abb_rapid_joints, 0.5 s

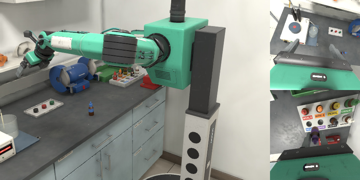R joints 61 53 -64 81 73 -90 24, 645 -423 167, 0 1 -100, 0 -100 -1, 31. L joints 50 116 -49 123 93 -40 19, 472 555 427, 71 -1 -71, -1 -100 1, 110. Torso joints 735. Base. Camera -520 1298 832, 49 -78 -39, -85 -53 1
T_ROB_R: MoveAbsJ [61.4,53.1,-63.7,81.3,73.5,-90.1,24.1], vmax, fine, tool0;
T_ROB_R: g_MoveTo 30.9;
T_ROB_L: MoveAbsJ [49.7,115.5,-49.1,122.7,92.8,-40.2,18.8], vmax, fine, tool0;
T_ROB_L: g_MoveTo 110.0;
Set_torso [735.0];
Set_base [0.0,0.0,0.0];

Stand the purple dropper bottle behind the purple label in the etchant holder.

T_ROB_R: MoveAbsJ [57.8,53.0,-64.0,75.4,72.2,-84.7,18.7], vmax, fine, tool0;
T_ROB_R: g_MoveTo 22.8;
T_ROB_L: MoveAbsJ [49.7,115.5,-49.1,122.8,92.7,-40.1,18.9], vmax, fine, tool0;
